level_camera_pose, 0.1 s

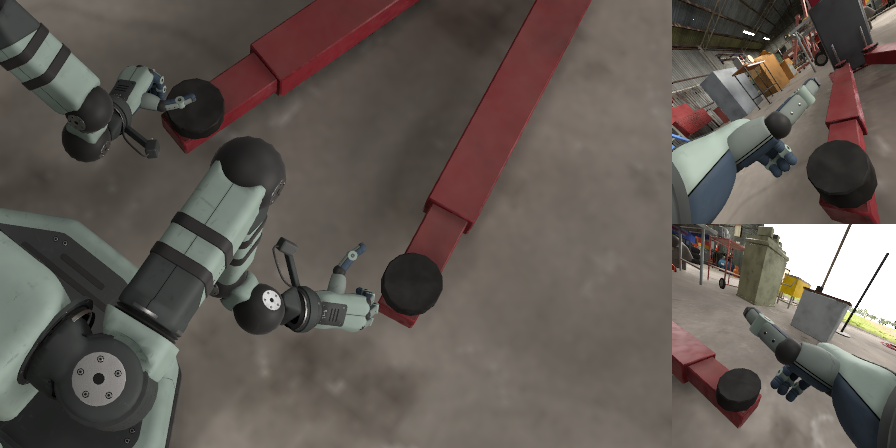R 167 1619 427, 35 83 44, 92 -21 -34, 0, tips 93 34 54, 17 36 99, 4 37 98, -10 38 96. L -152 1674 771, 38 89 25, -15 33 -93, 0, tips 94 -37 50, 17 -36 99, 4 -37 98, -9 -39 96. Camera 1876, 8 95 31, 100 -8 0
R542905357535583544592479466000t500500500i500500500m500500500r500500500 L462919443538589525485533407000t500500500i500500500m500500500r500500500

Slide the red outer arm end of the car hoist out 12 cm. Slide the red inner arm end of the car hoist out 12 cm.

R545908359534583544594472481000t501502496m500501499 L464919443535590526478534409001
